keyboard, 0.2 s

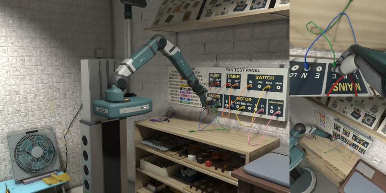R 480 293 1733, 96 21 19, -26 93 26, 0, tips 15 37 124, 16 57 126, 7 45 63. Base. Camera 457, 0 14 99, 100 1 0

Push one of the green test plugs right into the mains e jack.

> q1 l1
